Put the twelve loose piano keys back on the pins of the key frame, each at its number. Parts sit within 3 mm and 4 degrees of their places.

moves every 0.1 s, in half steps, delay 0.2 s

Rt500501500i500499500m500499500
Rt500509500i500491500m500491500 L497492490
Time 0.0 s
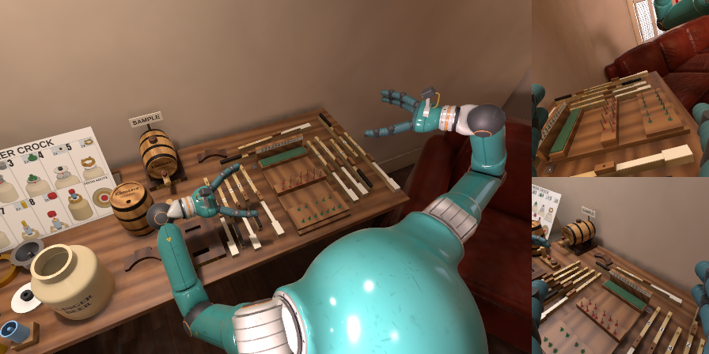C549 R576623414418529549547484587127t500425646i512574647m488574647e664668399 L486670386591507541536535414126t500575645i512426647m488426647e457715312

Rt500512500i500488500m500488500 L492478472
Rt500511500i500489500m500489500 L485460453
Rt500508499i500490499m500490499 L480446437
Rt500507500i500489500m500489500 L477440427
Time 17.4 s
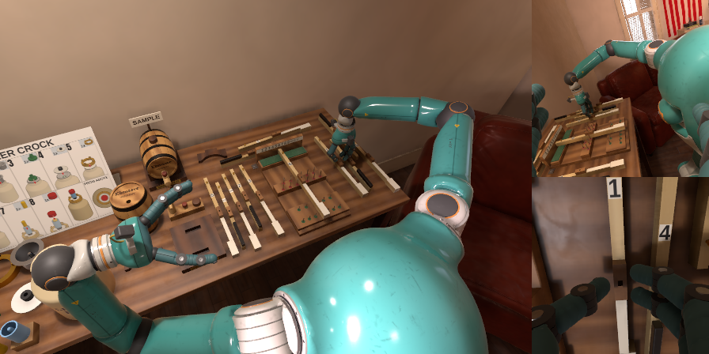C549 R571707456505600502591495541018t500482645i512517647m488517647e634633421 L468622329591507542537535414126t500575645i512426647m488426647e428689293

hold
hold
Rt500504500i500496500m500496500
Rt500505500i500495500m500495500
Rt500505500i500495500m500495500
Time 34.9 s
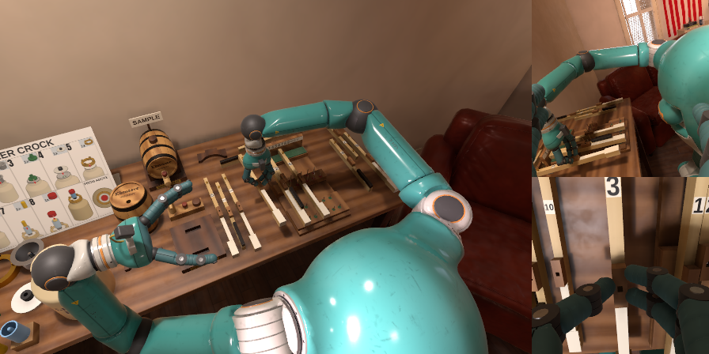C549 R496690414505600502590495543008t500487645i512512646m488512646e568628419 L468622329591507542537535414126t500575645i512426647m488426647e428689293

R583498517500504498500
R575500547
R566502560498504498500e571498513
R549506551
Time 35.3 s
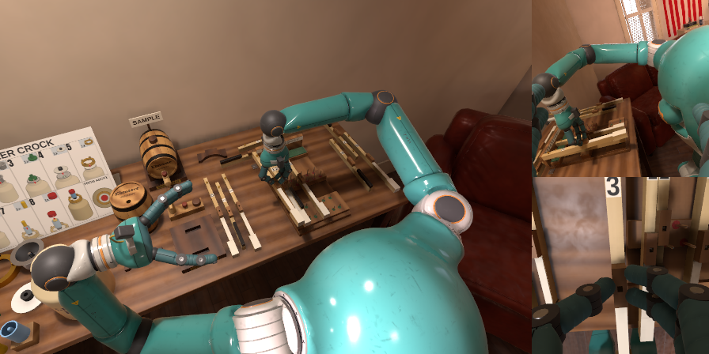C549 R510685412505600503590495542008t500487645i512512646m488512646e581625423 L468622328591507542537535414126t500575645i512426647m488426647e428689293

R528514532
R513518515
R504510506500502500500
R500502502
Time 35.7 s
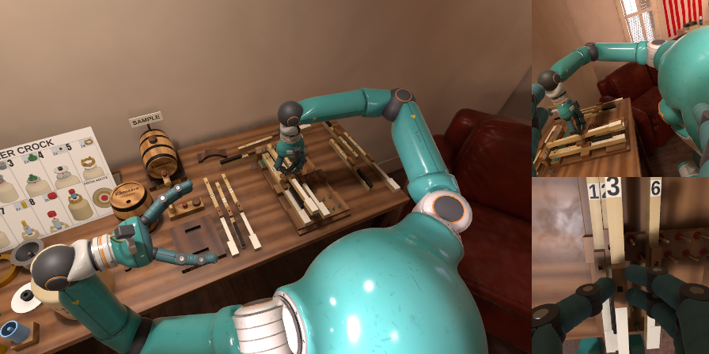C549 R521687422505600502591495541008t500487645i512512646m488512646e593625426 L468622329591507542537535414126t500575645i512426647m488426647e428690293

hold
hold
R500504498504500502500
R502506498508500501500
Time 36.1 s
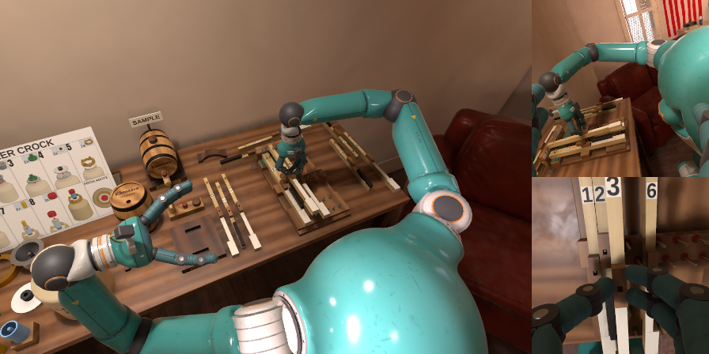C549 R522688423505600502592495540008t500487645i512512646m488512646e593626426 L468622329591507542537535414126t500575645i512426647m488426647e428689293

R504508500508500501500
R502508500506500502500
R502510498506500502500
R500512496506500504500
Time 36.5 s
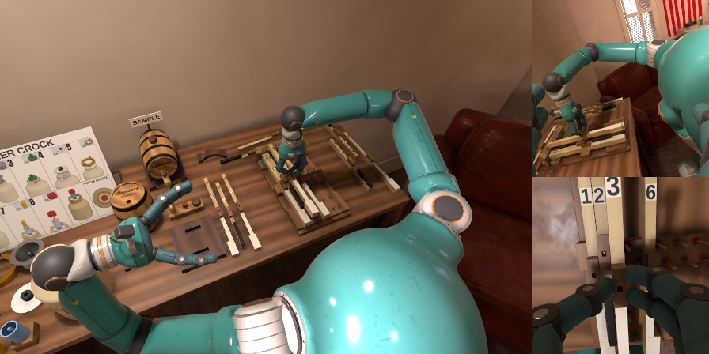C549 R522690423504600506592494540008t500487645i512512646m488512646e594626426 L468622329591507542537535414126t500575645i512426647m488426647e428689293

R500514498
R502516500502500502500
R502516500
R500516500502500500500
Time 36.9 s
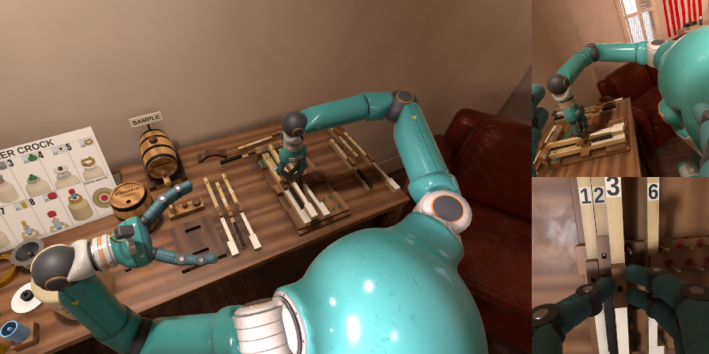C549 R522692422502600510592494539008t500487645i512512646m488512646e595627426 L468622329591507542537535414126t500575645i512426647m488426647e428689293

R500514498506500502500
R500512496508500503500
hold
R500502500
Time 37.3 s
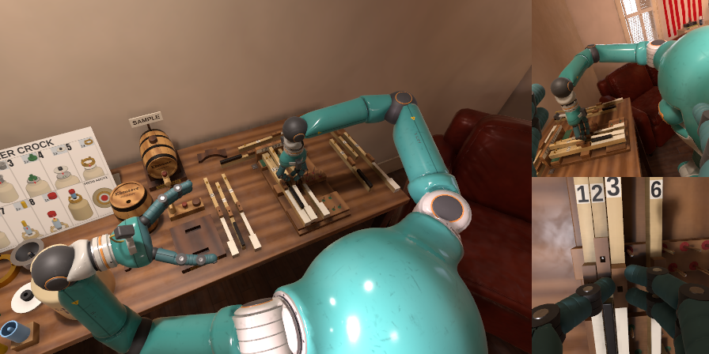C549 R522696422501599513592494539008t500487645i512512646m488512646e595628427 L468622329591507542537535414126t500575645i512426647m488426647e428689293

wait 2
Rt500509496i500492497m500493497
Rt500503499i500497499m500498499
Rt500499500i500501500m500501500
Rt500498500i500502500m500502500
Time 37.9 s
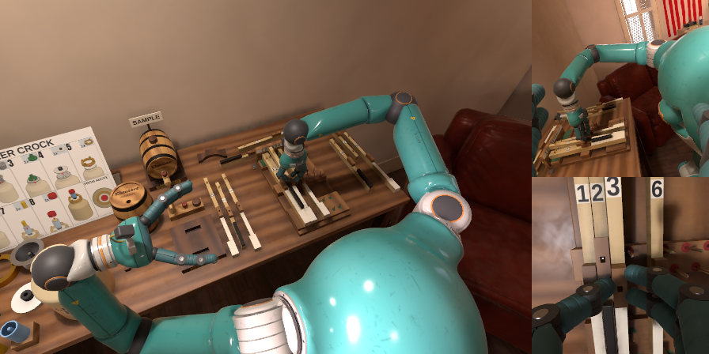C549 R522696422501599514592494539008t500487645i512512646m488512646e595628427 L468622329591507542537535414126t500575645i512426647m488426647e428689293

Rt500498500i500503500m500503500
Ri500503500
Rt500498500i500503500
Rm500502500
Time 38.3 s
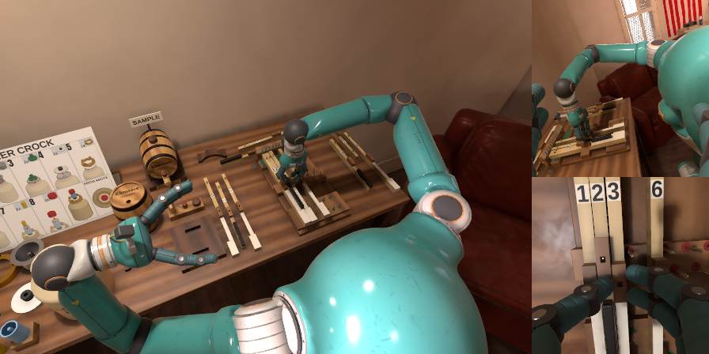C549 R522696422501599514592494539011t500485645i512513646m488513646e595628427 L468622329591507542537535414126t500575645i512426647m488426647e428689293

R502498500
R508482505t500499500
R521466513
R548472527498500498500
R575490543494500498500e580492497
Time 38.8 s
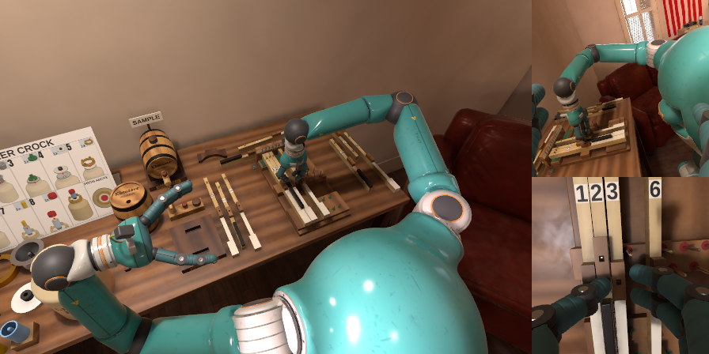C549 R523695422501599514592494539017t500483645i512516646m488517646e596627427 L468622329591507542537535414126t500575645i512426647m488426647e428690293

R592502552494502498500
R594506554494502498500
R594508552494502498500
R594504554496502498500
